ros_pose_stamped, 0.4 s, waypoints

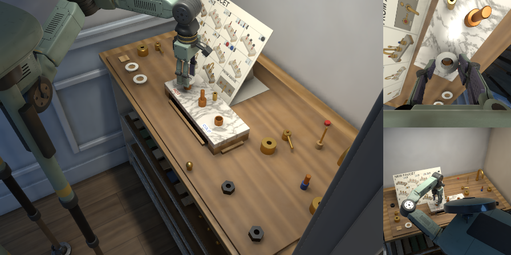R 582 -350 120, 0 0 -100, -99 12 0, 51. Base. Camera -246 -724 838, 62 27 -73, 40 -92 0
pose: {position: {x: 0.5821, y: -0.3497, z: 0.1203}, orientation: {x: 0.664, y: -0.747, z: -0.002, w: 0.000}}
gripper: {position: 0.0510}
base: {forward: 0.0000, left: 0.0000, turn_left: 0.000}

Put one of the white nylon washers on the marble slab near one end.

pose: {position: {x: 0.5821, y: -0.3497, z: 0.1003}, orientation: {x: 0.663, y: -0.749, z: -0.002, w: 0.000}}
gripper: {position: 0.0479}
